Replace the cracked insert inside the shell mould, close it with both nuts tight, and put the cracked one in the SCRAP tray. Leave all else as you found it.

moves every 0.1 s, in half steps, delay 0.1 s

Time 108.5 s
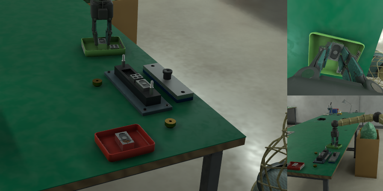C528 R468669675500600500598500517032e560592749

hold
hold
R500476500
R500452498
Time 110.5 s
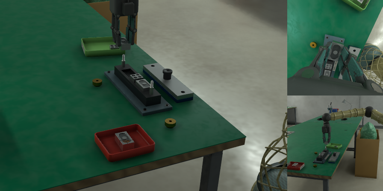C528 R491644612500600500592500539032e549576719

R529538432500492500500
R515562461498492500500
R505558486
R502540498
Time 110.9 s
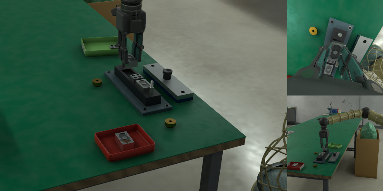C528 R496654599500600500590500544032e545578707

R502518502
hold
hold
hold
hold
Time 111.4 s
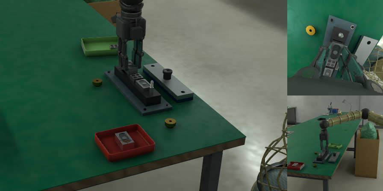C528 R496658599500600500590500544032e544581707

hold
hold
R500498500
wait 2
R500508500
R500518500
R500522500
R500518500
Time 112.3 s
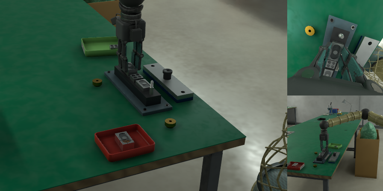C528 R496660599500600500590500544032e544582707

R500514500
hold
hold
R500502500500500500515
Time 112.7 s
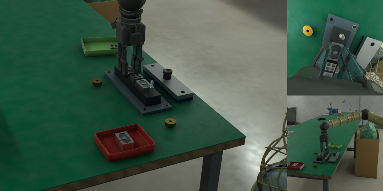C528 R496662599500600500590500544032e544583707

hold
hold
hold
hold
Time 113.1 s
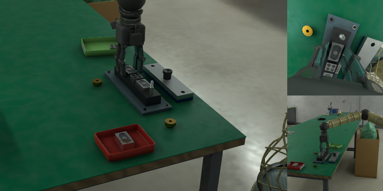C528 R496663599500600500590500544047e544583707

hold
R500470500500500500503e502494502
R506440500500500500516
R528422500
R554426502502500500511
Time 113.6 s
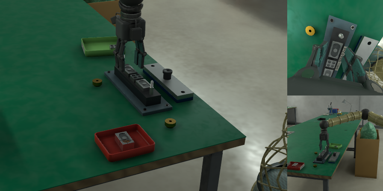C528 R497657599500600499590500544061e544581708

R583452503
R601484504500500500508
R605510506
R597524504
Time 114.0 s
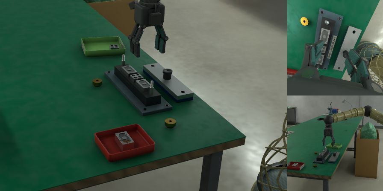C528 R516646600500600500590500544080e549573715

R562536503e499512510
R528540500e492524501
R508532499e494518498
R502516500
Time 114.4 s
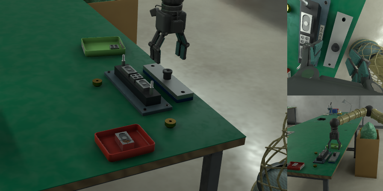C528 R527654600500600500590500544080e548575716

R502502500
hold
hold
hold
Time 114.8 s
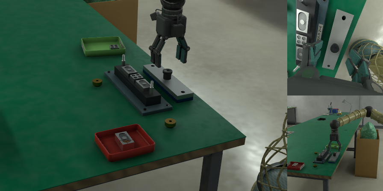C528 R528655600500600500590500544080e548576716

hold
R500518498
R500540498
R500554498
R500556498
